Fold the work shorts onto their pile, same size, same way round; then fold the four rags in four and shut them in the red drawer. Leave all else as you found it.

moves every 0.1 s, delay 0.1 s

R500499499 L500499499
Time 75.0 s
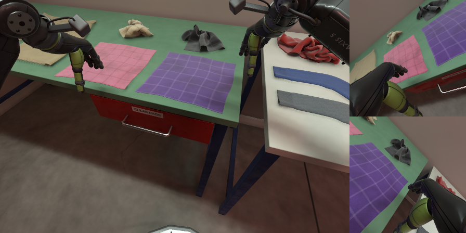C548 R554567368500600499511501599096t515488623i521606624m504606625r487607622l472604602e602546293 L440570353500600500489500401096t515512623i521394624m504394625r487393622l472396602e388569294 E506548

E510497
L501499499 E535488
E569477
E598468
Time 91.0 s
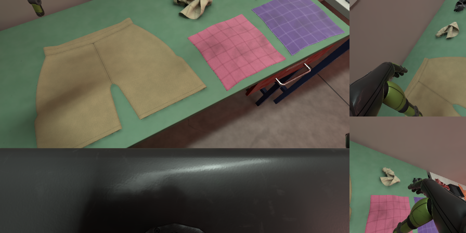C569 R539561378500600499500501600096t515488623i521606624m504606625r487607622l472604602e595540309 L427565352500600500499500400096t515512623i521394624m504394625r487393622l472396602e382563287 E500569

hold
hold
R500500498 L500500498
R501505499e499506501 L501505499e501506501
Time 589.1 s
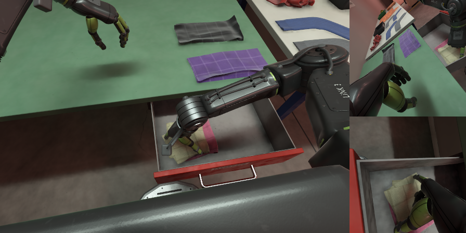C560 R512643302545586476432550553078t515494624i526638603m505536572r491533567l480534562e578568321 L452585364499600500403499474042t515482625i521425625m504425625r487424621l472422609e402559295 E490560

hold
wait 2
R501500499
R501501499
R500501499
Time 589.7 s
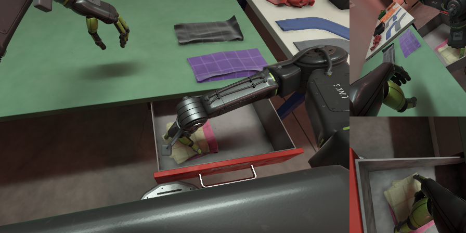C560 R512643302545586476432550553078t515494624i526638603m505536572r491533567l480534562e579569320 L452585364499600500403499474042t515482625i521425625m504425625r487424621l472422609e402559295 E490560

hold
R500500499
hold
hold
hold
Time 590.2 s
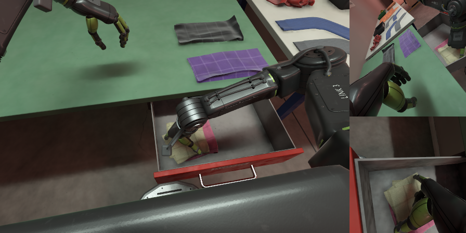C560 R512644302545586476432550553078t515494624i526638603m505536572r491533567l480534562e578569320 L452585364499600500403499474042t515482625i521425625m504425625r487424621l472422609e402559295 E490560

hold
R501500499
R501501499
R500501499
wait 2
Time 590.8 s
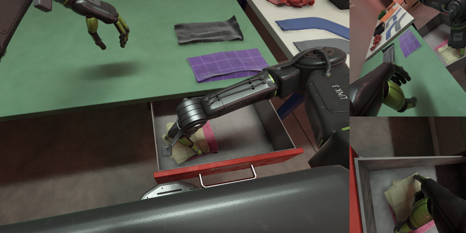C560 R512645302545586476432550553078t515494624i526638603m505536572r491533567l480534562e578569320 L452585364499600500403499474042t515482625i521425625m504425625r487424621l472422609e402559295 E490560

hold
hold
R500500499
R500501499
R501501499
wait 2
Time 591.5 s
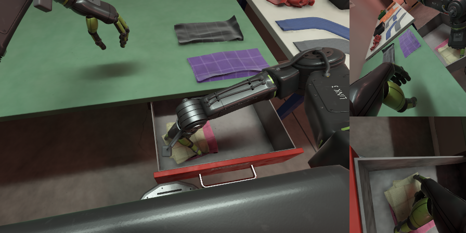C560 R512645302544586476432550553078t515494624i526638603m505536572r491533567l480534562e579570320 L452585364499600500403499474042t515482625i521425625m504425625r487424621l472422609e402559295 E490560

hold
hold
R500500501
R499500503
R499499505
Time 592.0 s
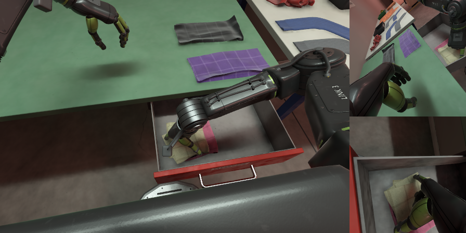C560 R512645303544586476432550553078t515494624i526638603m505536572r491533567l480534562e578570320 L452585364499600500403499474042t515482625i521425625m504425625r487424621l472422609e402559295 E490560

R499499507
R498499508
R498499507
R499499507
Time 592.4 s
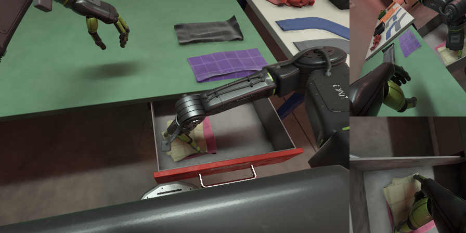C560 R511645306545586476432550553078t515494624i526638603m505536572r491533567l480534562e578569320 L452585364499600500403499474042t515482625i521425625m504425625r487424621l472422609e402559295 E490560

R499499507
R499500508
R499500508
R499499507
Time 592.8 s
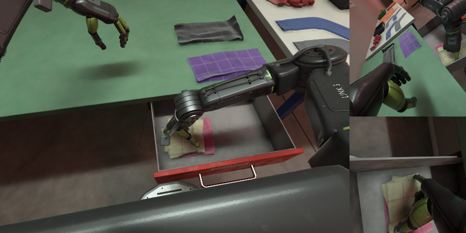C560 R511645310544586476432550553078t515494624i526638603m505536572r491533567l480534562e578568321 L452585364499600500403499474042t515482625i521425625m504425625r487424621l472422609e402559295 E490560

R500499507
R500499506
R500499504e499495502
hold
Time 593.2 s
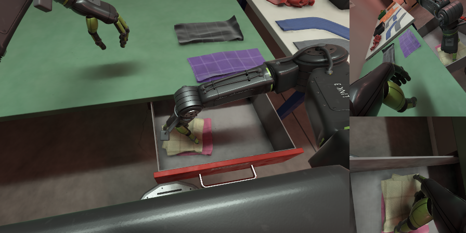C560 R510645313544586476432550553078t515494624i526638603m505536572r491533567l480534562e578568321 L452585364499600500403499474042t515482625i521425625m504425625r487424621l472422609e402559295 E490560

hold
R500500499
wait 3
R501495499
R501489498
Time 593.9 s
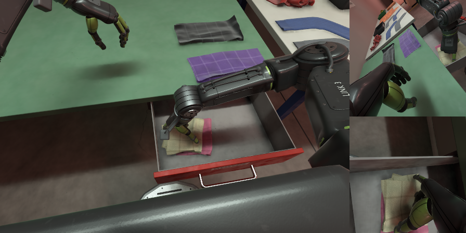C560 R510645313544586476432550553078t515494624i526638603m505536572r491533567l480534562e578567321 L452585364499600500403499474042t515482625i521425625m504425625r487424621l472422609e402559295 E490560

R501484498
R502480497
R503478497
R503478496
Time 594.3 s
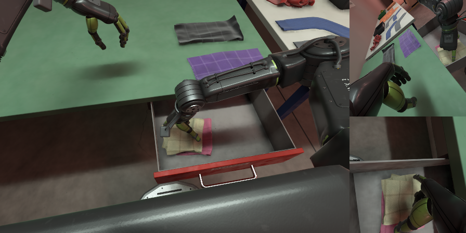C560 R511637312544586476432550554078t515494624i526638603m505536572r491533567l480534562e580563321 L452585364499600500403499474042t515482625i521425625m504425625r487424621l472422609e402559295 E490560

R503483496
R502488497500500500500
R501493499
hold
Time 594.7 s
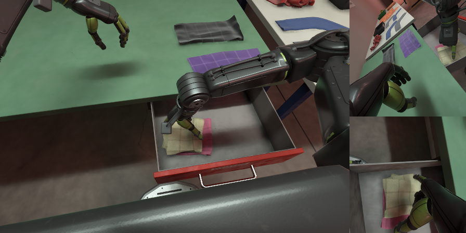C560 R512631311544586476432550554078t515494624i526638603m505536572r491533567l480534562e581560321 L452585364499600500403499474042t515482625i521425625m504425625r487424621l472422609e402559295 E490560

hold
R500493497501498501500t500506500i498483513m500504520r499502520l501501514 L500498500t500503500i500497500m500497500r500497500l500497500
R501485495502495503500t500512500i495450522m499542553r497537552l496521541 L499498502500501500500
R501477494503492505500i496452520m498543550r497547551l492548544 L499499504
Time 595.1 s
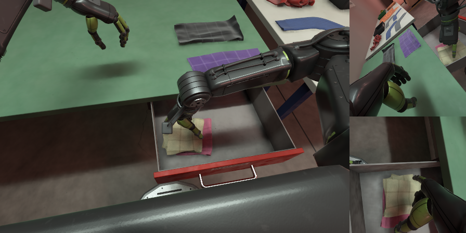C560 R512629311544587478430548552071t515497625i525630610m506536583r490532578l480533570e581559321 L452585364499600500403499475045t515483625i521423625m504423625r487423621l472421609e402559295 E490560

R500472495503490506500t500510500i498466509 L500499505500502500500
R498470495503489506500t500512500i500483501r499520507e509483497 L500499505500502500500
R497471497503489506500t500509500i500489500e509481497 L500499505500502500500
R496472499503489506500t500510499i500498500m500500499e511486496 L499499505
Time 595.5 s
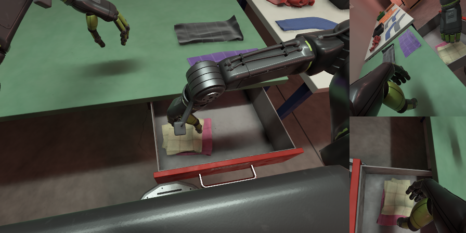C560 R511618309538592488419540543055t515511625i521584625m504578626r487578622l472580609e586554320 L452585367499600500403499477048t515485625i521422625m504422625r487421621l472420609e404558297 E490560

R495473502502489507500t500502500i500497500m501500500e511489495 L500499504500501500500
R492474505502489507500 L501500504500501500500
R490474508502489508500 L502501504
R487475512501489508500 L503500504501501500500
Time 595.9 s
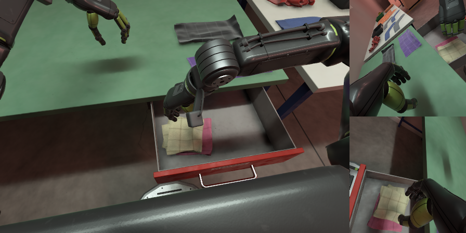C560 R508606311529596497409529529049t515515625i521579625m504578625r487579622l472581609e590547318 L452585369499600499402499479048t515485625i521422625m504422625r487421621l472420609e407557299 E490560

R485477514501490507500 L502501503501502500500
R484479515502490507500 L502500503
R483480516502490507500m499500500 L503500502500501500500
R481483516501491506500 L503499502
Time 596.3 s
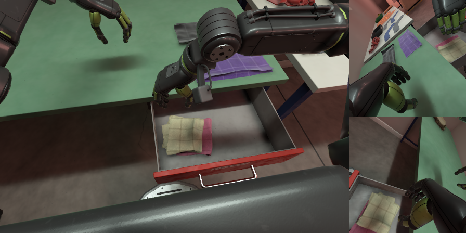C560 R500596319517598503402517513049t515515625i521579625m504578625r487579622l472581609e590545318 L453586371500600500402500481048t515485625i521422625m504422625r487421621l472420609e411556301 E490560

R480485515501492505500 L503499501
R478487516500493505500 L503499501
R476488517500493504500 L503499501500501500500
R474488518500493503500 L503498501
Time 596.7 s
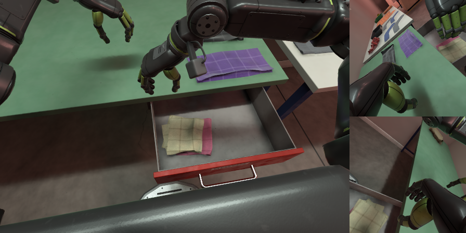C560 R489590327510599505400510501049t515515625i521579625m504578625r487579622l472581609e583545321 L454586372499600500402499482048t515485625i521422625m504422625r487421621l472420609e413555302 E490560

R472488519500494503500 L503498501
R469490520500494504500e473500509 L503498500
R468491520501494504500e471499508 L504497500
R467493522501494504500 L505497500500501500500
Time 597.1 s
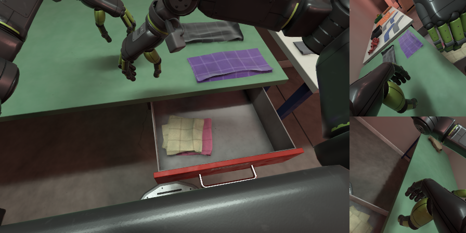C560 R476586336504600505400504491049t515515625i521579625m504578625r487579622l472581609e571545325 L456585373499600500402499482048t515485625i521422625m504422625r487421621l472420609e414554302 E490560

R466494522500494504500 L504498500
R471495518500495503500 L503497500
R480497512500496502500 L502497499
R490498506 L502497498
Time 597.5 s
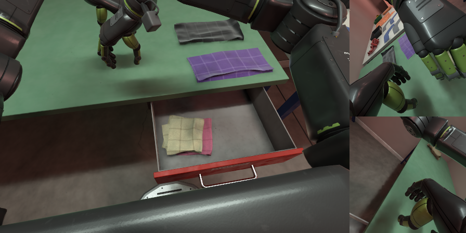C560 R464584344500600505401501484049t515515625i521579625m504578625r487579622l472581609e560546327 L457585374500600500401499483048t515485625i521422625m504422625r487421621l472420609e416553303 E490560

L502498498
hold
R501499499
hold
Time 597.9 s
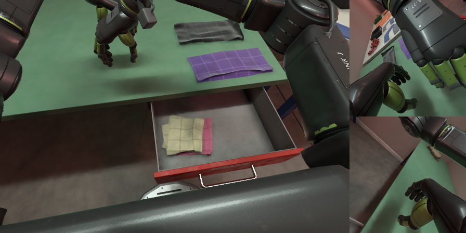C560 R462584345499600505401500483049t515515625i521579625m504578625r487579622l472581609e557546327 L457584374499600500402499483048t515485625i521422625m504422625r487421621l472420609e416553303 E490560

hold
hold
L501499498
hold
L501499499
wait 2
B500498500
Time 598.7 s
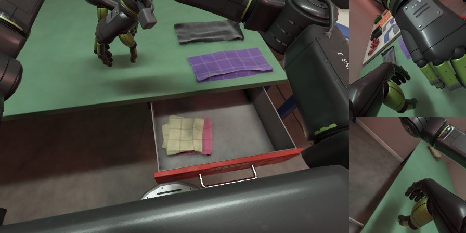C560 R462584345499600505401500483049t515515625i521579625m504578625r487579622l472581609e557546327 L458584374500600500402499483048t515485625i521422625m504422625r487421621l472420609e416553303 E490560

B500491500
B500481500
B500471500
B500462500
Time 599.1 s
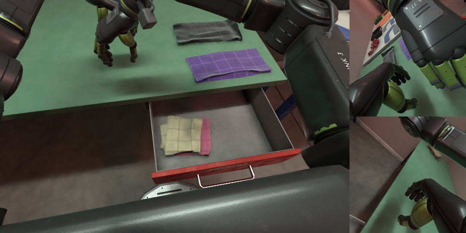C560 R463584345500600505401500483049t515515625i521579625m504578625r487579622l472581609e561546328 L458584374500600500402500483048t515485625i521422625m504422625r487421621l472420609e420553304 E490560

B500454500
B500448500
B500442500
B500438500
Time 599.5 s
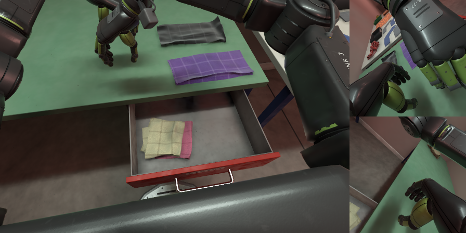C560 R463584345499600505401500483049t515515625i521579625m504578625r487579622l472581609e557546327 L458584374499600500401499483048t515485625i521422625m504422625r487421621l472420609e417553303 E490560

B500436501
B500435500
B500435500
B500437500
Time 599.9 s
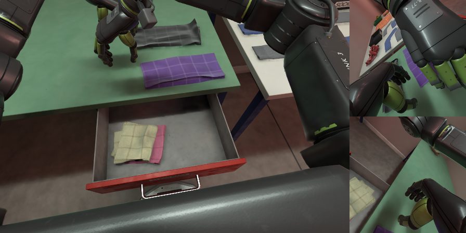C560 R462584345499600505401500483049t515515625i521579625m504578625r487579622l472581609e560546328 L458584374499600500401499483048t515485625i521422625m504422625r487421621l472420609e419553303 E490560

B500441500
B500446500
B500452500
B500460501
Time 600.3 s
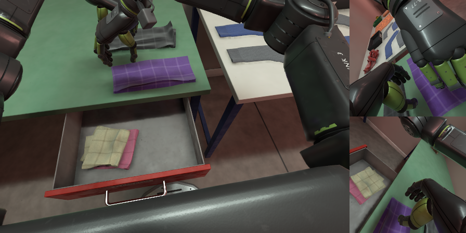C560 R462584345499600505401500483049t515515625i521579625m504578625r487579622l472581609e558546327 L457584373499600500402499483048t515485625i521422625m504422625r487421621l472420609e418553303 E490560

B500469500
B500478500
B500488500
hold
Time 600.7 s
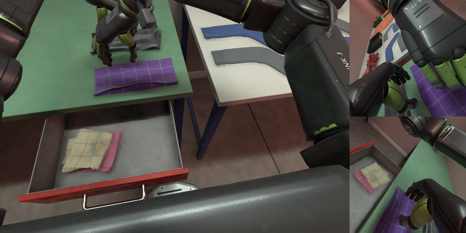C560 R462584345499600505401500483049t515515625i521579625m504578625r487579622l472581609e555546327 L457584373499600500402499483048t515485625i521422625m504422625r487421621l472420609e415553303 E490560

hold
hold
hold
hold
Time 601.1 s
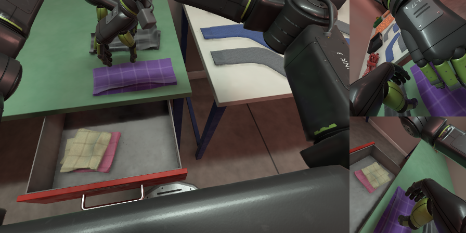C560 R463584345499600505401500483049t515515625i521579625m504578625r487579622l472581609e557546327 L458584374500600500402500483048t515485625i521422625m504422625r487421621l472420609e417553303 E490560

hold
hold
hold
E501499
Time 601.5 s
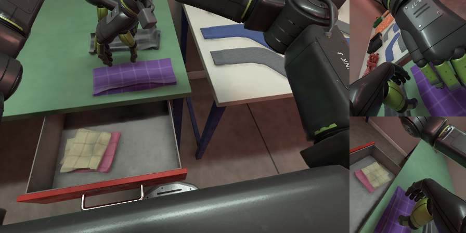C560 R462584345499600505401500483049t515515625i521579625m504578625r487579622l472581609e557546327 L458584374499600500402499483048t515485625i521422625m504422625r487421621l472420609e416553303 E490560

E516496
E540490
E561485
E564484
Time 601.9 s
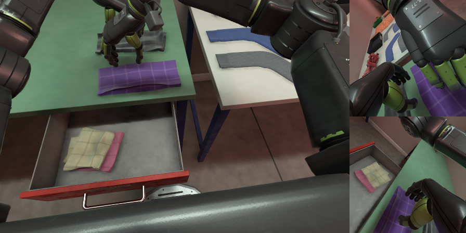C559 R473585348499600505400500493049t515515625i521579625m504578625r487579622l472581609e565547321 L471585376499600500400499492048t515485625i521422625m504422625r487421621l472420609e423554310 E496559

E545488
hold
hold
hold
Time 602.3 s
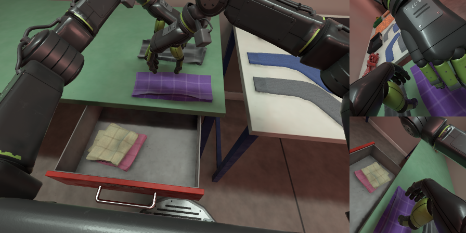C556 R494585350500600505401500511049t515515625i521579625m504578625r487579622l472581609e580548307 L498585379499600500401499511048t515485625i521422625m504422625r487421621l472420609e438555322 E506556

hold
hold
hold
R503504501 L501503499
R506509503500499500500 L502509500500499500500
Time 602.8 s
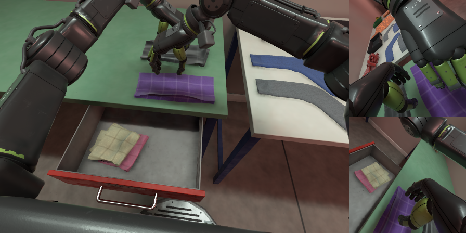C556 R496586350500600505401500512049t515515625i521579625m504578625r487579622l472581609e581548306 L499586379499600500401499512048t515485625i521422625m504422625r487421621l472420609e439555323 E507556

R509515506500498500500 L504516500500498500500
R510519507500497500500 L504520500500497500500
R509522506500497500500 L503521500500497500500
R507522504501497500500 L502521500501497499500
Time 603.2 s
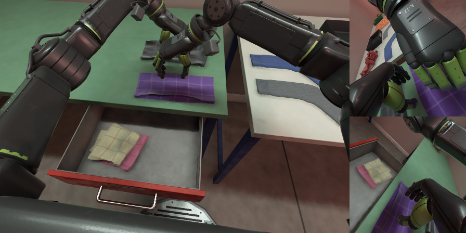C556 R499593353500600505400500509049t515515625i521579625m504578625r487579622l472581609e581552305 L500593379499600500400499508048t515485625i521422625m504422625r487421621l472420609e439558322 E507556

R504522502 L502522499
R502523501500498500500 L501523499500498500500
R501524500 L500523499
R501523499e499509499 L500523498
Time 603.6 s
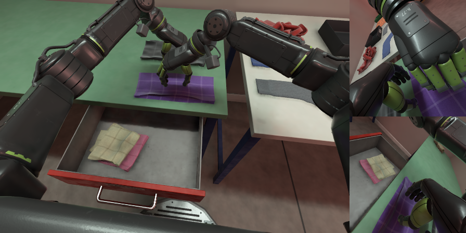C556 R501605354500600505400500505049t515515625i521579625m504578625r487579622l472581609e581560305 L501605379500600500400500505048t515485625i521422625m504422625r487421621l472420609e438566321 E507556

R500518498e500506499 L500518498
R500512498 L500513498
R500506498 L500506498
R500501499
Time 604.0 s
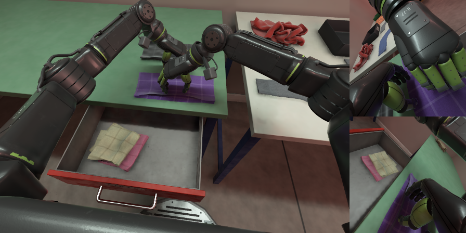C556 R501611354500600505400500505049t515515625i521579625m504578625r487579622l472581609e581562304 L501611379500600500400500505048t515485625i521422625m504422625r487421621l472420609e438568320 E507556

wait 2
R500500498 L500500498
R500501498 L500502498
R501503497 L500503497
R500504497 L499504496
